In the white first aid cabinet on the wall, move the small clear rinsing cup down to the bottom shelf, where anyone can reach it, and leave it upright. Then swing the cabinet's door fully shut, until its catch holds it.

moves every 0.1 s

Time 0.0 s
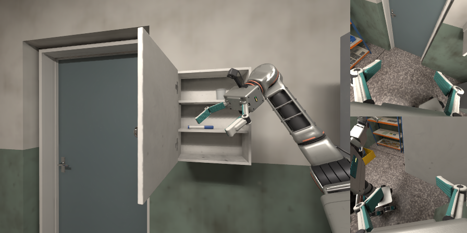C500 R528507361423561480463483592144e609540345 L385507265487562577599507510144e354533180

R500500500500500500460
R501499501500503499460
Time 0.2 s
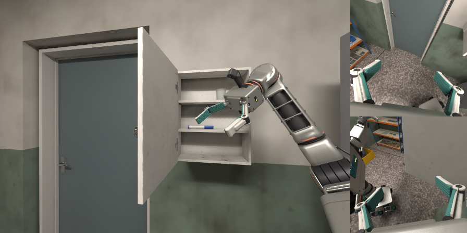C500 R528507361423561480463483592142e609540345 L385507265487562577599507510144e354533180

R502497503500507498460
R504495505500513497460
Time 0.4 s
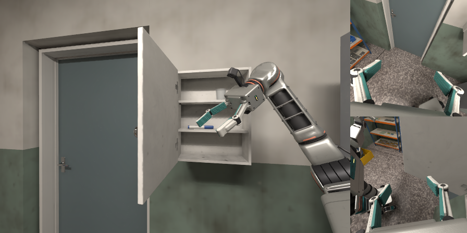C500 R528507361423562484468484593100e610540345 L385507265487562577599507510144e354533180

R506493507500518496476
R507492508499522496500
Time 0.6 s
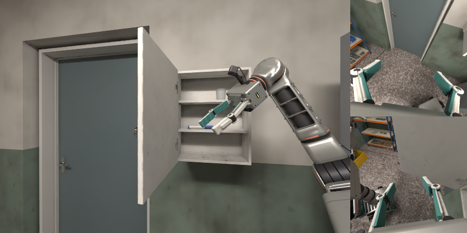C500 R529505363423564493478485596080e610539344 L385507265487562577599507510144e354533180

R508491508499523496500
R507491509498524497500
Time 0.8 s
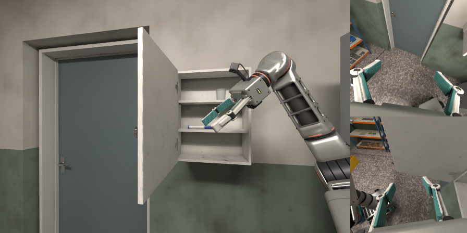C500 R531504364425566503492486599080e611537344 L385507265487562577599507510144e354533180

R507491509498524498500
R506491509498524499500
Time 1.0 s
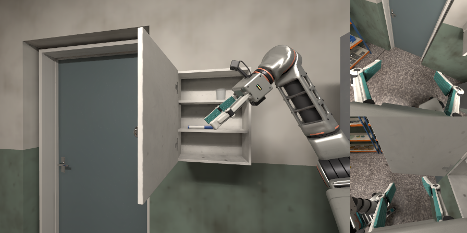C500 R532502366426567513506488599080e611536343 L385507265487562577599507510144e354533180

R507490509498523500500
R507490510498523500500
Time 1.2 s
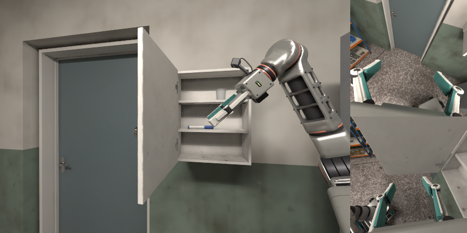C500 R533500367429567522520489597080e611534342 L385507265487562577599507510144e354533180

R507490511497523501500
R506490511497523501500
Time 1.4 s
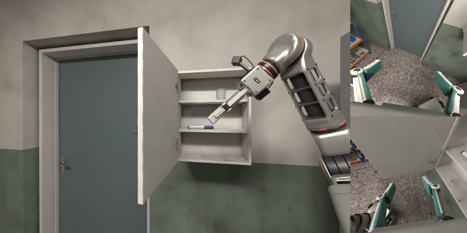C500 R534499369432567531534491594080e611533342 L385507265487562577599507510144e354533180

R506490511497523502500
R507489512497523502500
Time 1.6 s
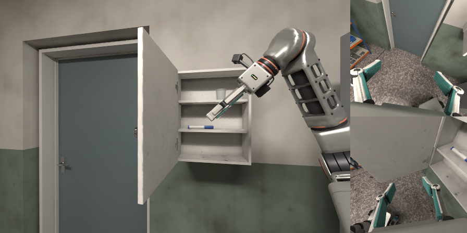C500 R535497371437567539547493588080e611531341 L385507265487562577599507510144e354533180

R508489513496523502500
R508488515496523502500
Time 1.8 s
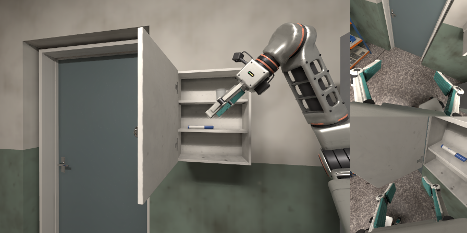C500 R537495374442567546559496581080e610528341 L385507265487562577599507510144e354533180

R508487516495523502500e497478491
R509486518495523501500e498473487
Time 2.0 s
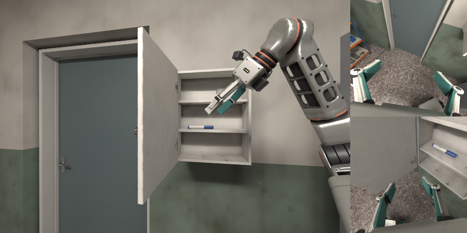C500 R538493377448568551570500572080e609525340 L385507265487562577599507510144e354533180

R511484520495523500500e498469483
R513482522496523499500e493467484
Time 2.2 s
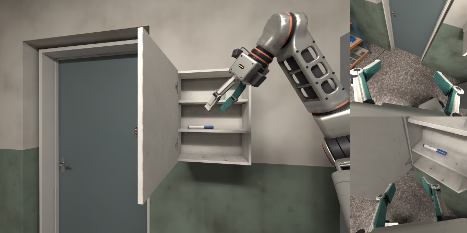C500 R540490380455570555579502561080e609520337 L385507265487562577599507510144e354533180

R515480525497524498500e489466485
R517477529499524497500e486466484
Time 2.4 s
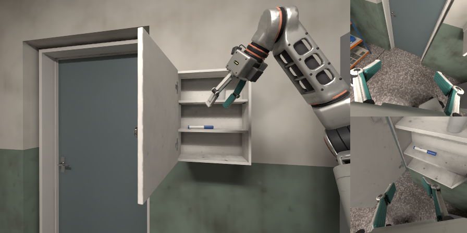C500 R542487384462571559585502553080e607514334 L385507265487562577599507510144e354533180

R520475532500524497500e483466485
R524472536504523498500e483470486
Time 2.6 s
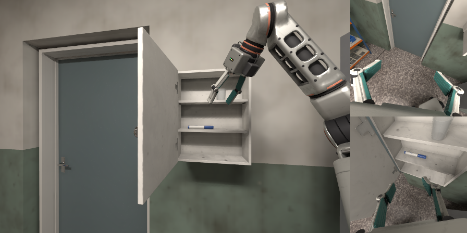C500 R546482391475573564593500536080e604508331 L385507265487562577599507510144e354533180

R527469538507523499500e483475488
R529468541510521500500e485482492
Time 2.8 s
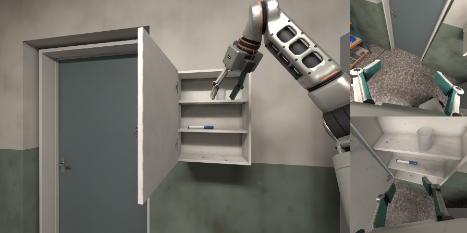C500 R551476397484570570597499523080e601503329 L385507265487562577599507510144e354533180

R529467542513520501500
R526471540514516502500
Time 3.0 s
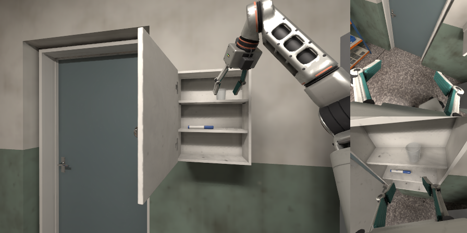C500 R556470405492565576599498512080e598500328 L385507265487562577599507510144e354533180

R522478536513512503500
R515486526510507502500
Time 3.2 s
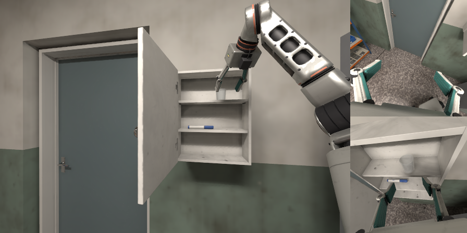C500 R560467411496559581600500505080e597499329 L385507265487562577599507510144e354533180

hold
R502497505
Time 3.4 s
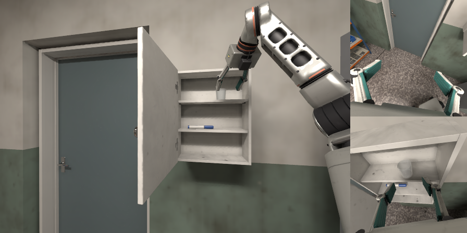C500 R561466413497557582600500503080e596500329 L385507265487562577599507510144e354533180

hold
hold
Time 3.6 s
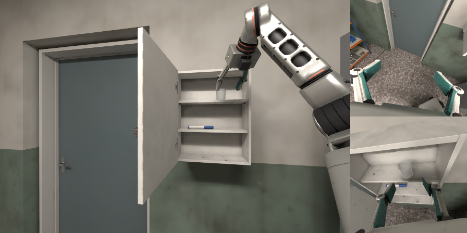C500 R561465413498556583600500503080e597500330 L385507265487562577599507510144e354533180

hold
hold
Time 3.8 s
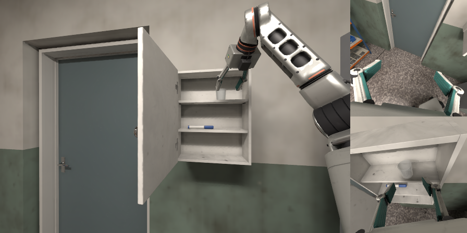C500 R561466413498556583600500503080e597500330 L385507265487562577599507510144e354533180

R499502510
R498505521
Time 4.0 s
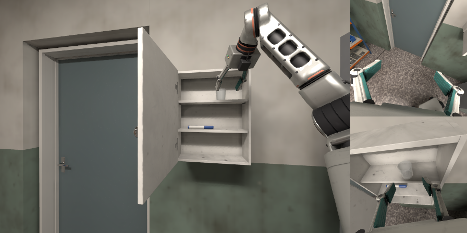C500 R561466415498556583600500503080e596501330 L385507265487562577599507510144e354533180

R496511534500499500500
R495515541501498500500
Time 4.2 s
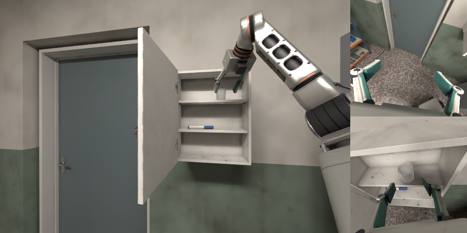C500 R560468421497556582600500504080e594501332 L385507265487562577599507510144e354533180

R496514540e490507511
R497510534
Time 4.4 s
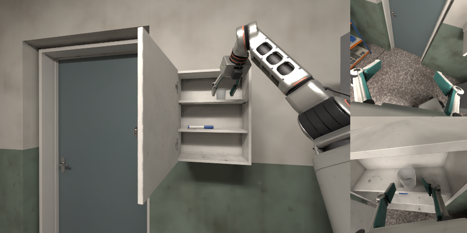C500 R560471428496556583600500505080e592503334 L385507265487562577599507510144e354533180

R499504524
R499501516
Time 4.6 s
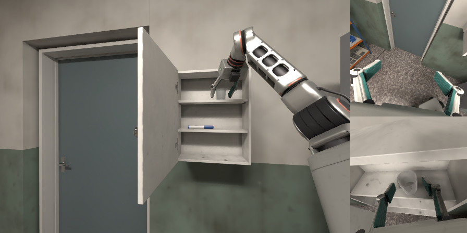C500 R559471432496556583600500505080e590502336 L385507265487562577599507510144e354533180

R499500509
hold
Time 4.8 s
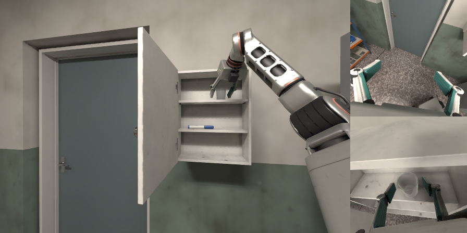C500 R559471434496556583600500505080e588502336 L385507265487562577599507510144e354533180

hold
hold
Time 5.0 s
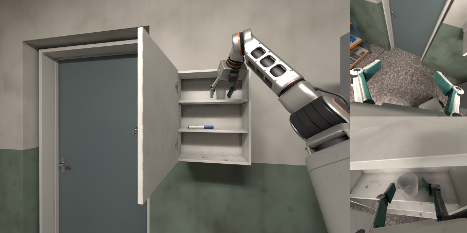C500 R559471434496556583600500505080e588502336 L385507265487562577599507510144e354533180

R500500500500499500460
R500500500500499500460
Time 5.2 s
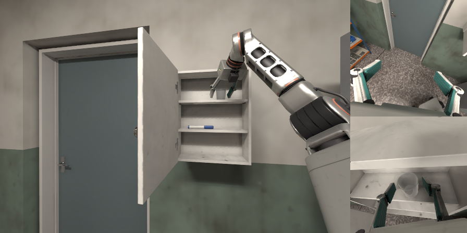C500 R559471434496556583600500505080e588502336 L385507265487562577599507510144e354533180

R501500500500500500460
hold
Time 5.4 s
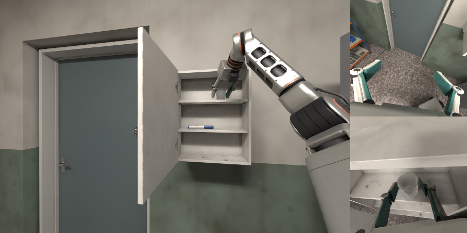C500 R559471434496556583600500505051e588502336 L385507265487562577599507510144e354533180

R500500500500500500460
R500500500500500500490
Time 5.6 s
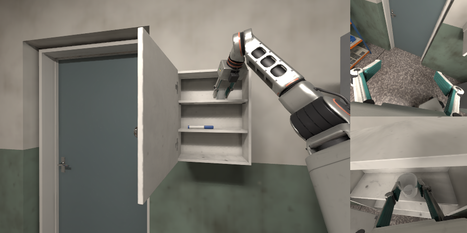C500 R559471434496556583600500505047e588502336 L385507265487562577599507510144e354533180

R500499500500500500490
R500496500500500500490
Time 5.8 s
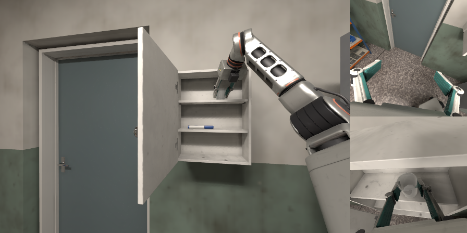C500 R559471434496556583600500505047e588502336 L385507265487562577599507510144e354533180

R500492500
R499492500
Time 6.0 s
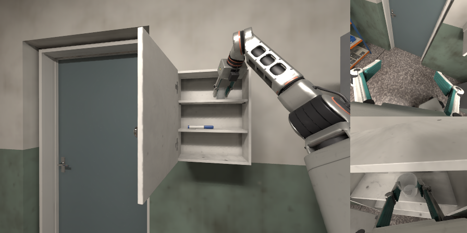C500 R559470434495556583600500506047e587501336 L385507265487562577599507510144e354533180

hold
hold
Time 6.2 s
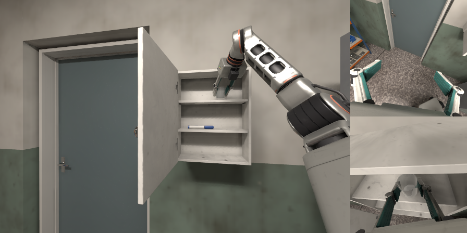C500 R559469434496556583600500506047e586500336 L385507265487562577599507510144e354533180

hold
hold
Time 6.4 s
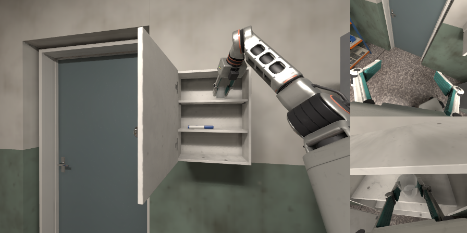C500 R559469434496556583600500505047e586500335 L385507265487562577599507510144e354533180

hold
hold
R501499488
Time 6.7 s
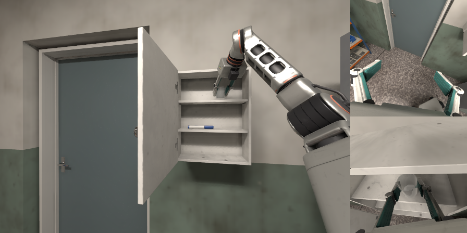C500 R559469434496556583600500506047e586500335 L385507265487562577599507510144e354533180

R502498474
R503497456
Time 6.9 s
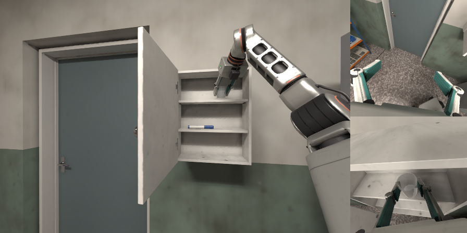C500 R559469430496555583600500505047e589501334 L385507265487562577599507510144e354533180

R503498447
R501511449
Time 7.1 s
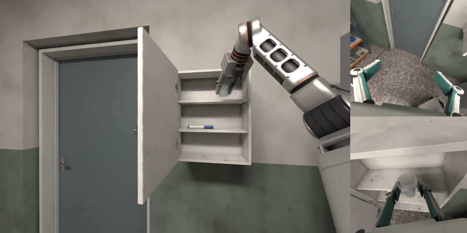C500 R560468421496554584600500505047e595502332 L385507265487562577599507510144e354533180

R498526459
R496544472
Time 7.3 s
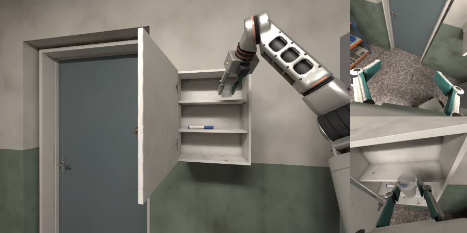C500 R560471413496554584600500505047e602505331 L385507265487562577599507510144e354533180

R494555483
R493561490
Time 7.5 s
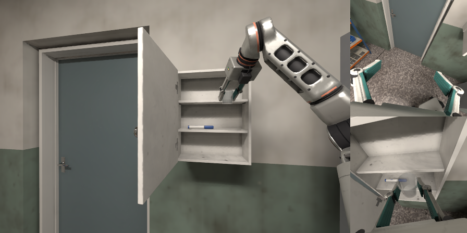C500 R559480409496554584600499505047e608511331 L385507265487562577599507510144e354533180

R491562495
R491563498
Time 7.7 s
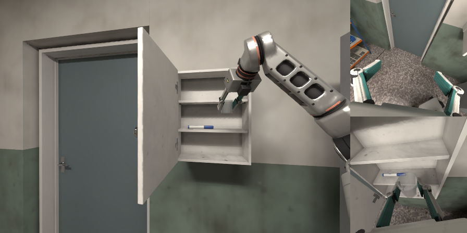C500 R558491408496554584600500505047e613518333 L385507265487562577599507510144e354533180

R491562500
R492562501
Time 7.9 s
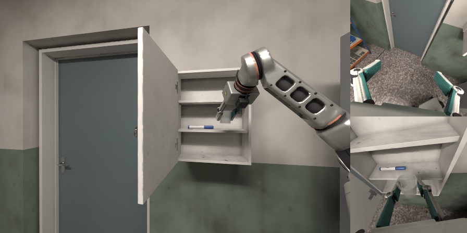C500 R556502408496555584600500505047e616525334 L385507265487562577599507510144e354533180

R492561503
R492561505
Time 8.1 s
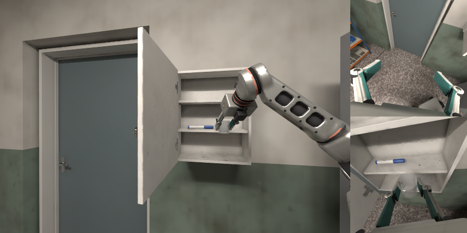C500 R555513408496555583600500505047e619531335 L385507265487562577599507510144e354533180

R491561508
R491560512
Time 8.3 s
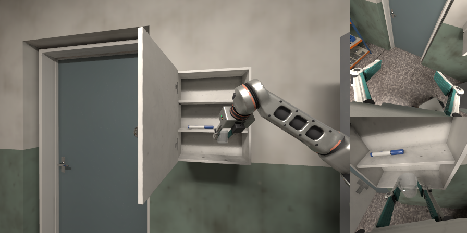C500 R553524410496555583600499505047e621537335 L385507265487562577599507510144e354533180

R491557518
R492545530
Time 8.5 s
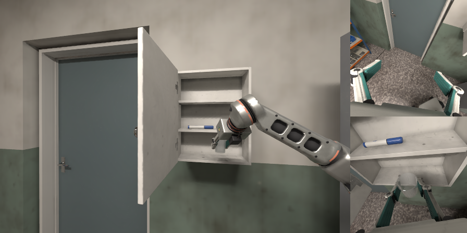C500 R551534412496555583600499505047e622542336 L385507265487562577599507510144e354533180

R494532542
R495518548
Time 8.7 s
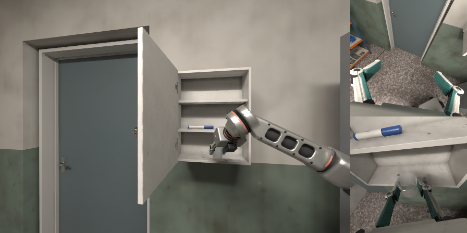C500 R550541419496556583600500505047e622544337 L385507265487562577599507510144e354533180

R496509547e489495509
R497503539e490493507
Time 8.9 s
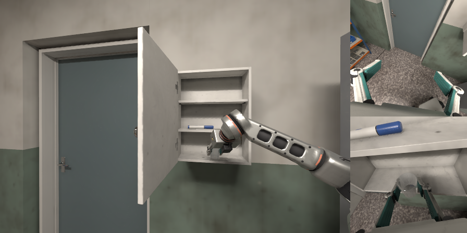C500 R549543428496556583600500505047e619543338 L385507265487562577599507510144e354533180

R498502532
R499503524
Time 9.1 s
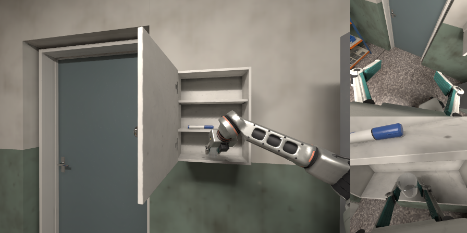C500 R549543434496556583600500505047e617542340 L385507265487562577599507510144e354533180

R499505518
R500506511
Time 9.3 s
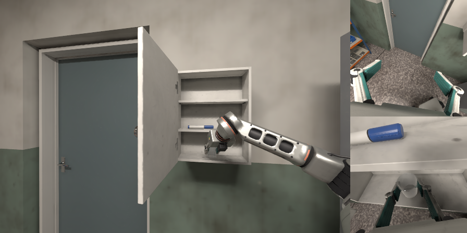C500 R549544437496556583600500505047e616541341 L385507265487562577599507510144e354533180

R500505506
hold
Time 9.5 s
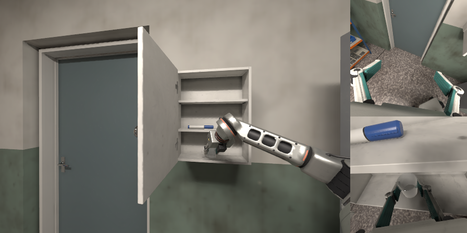C500 R549545439496556583600500505047e616542341 L385507265487562577599507510144e354533180

hold
hold
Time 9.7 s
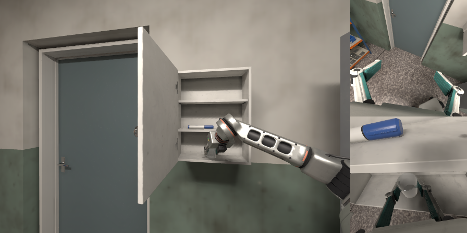C500 R549546439496556583600500506047e616542341 L385507265487562577599507510144e354533180

hold
R500501500500500500529
hold
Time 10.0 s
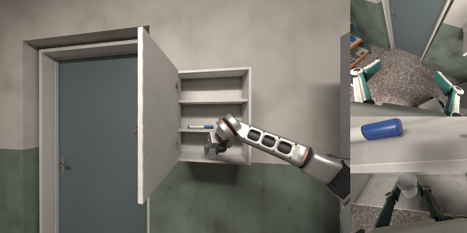C500 R549546439496556583600500506047e616542341 L385507265487562577599507510144e354533180

hold
hold
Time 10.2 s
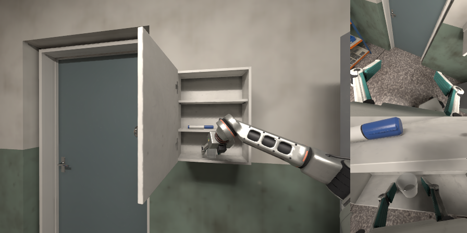C500 R549546439496555583600500506076e616542341 L385507265487562577599507510144e354533180

hold
hold
R501499493
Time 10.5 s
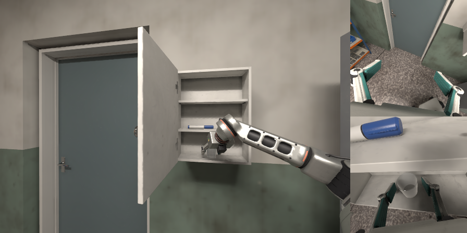C500 R549546439496556583600500506076e616542341 L385507265487562577599507510144e354533180

R502498482
R502496467
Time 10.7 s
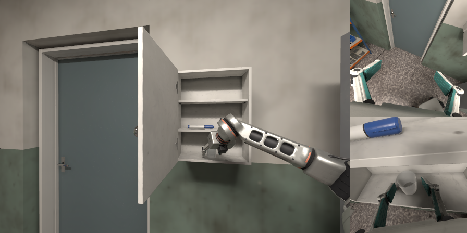C500 R549546437496556583600500506076e617542340 L385507265487562577599507510144e354532180

R502494454
R503494450
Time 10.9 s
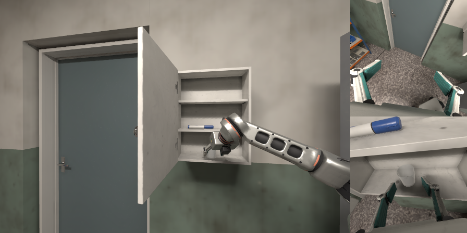C500 R549544427495555583600500506076e620544338 L385507265487562577599507510144e354533180

R503494454
R502496467
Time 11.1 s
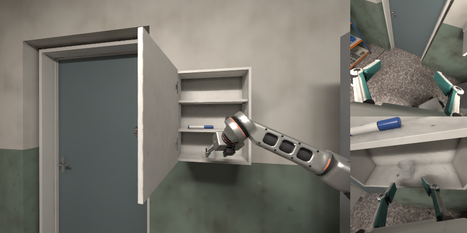C500 R550543419495555584600500506076e622545336 L385507265487562577599507510144e354533180

R501498482499500500500
hold
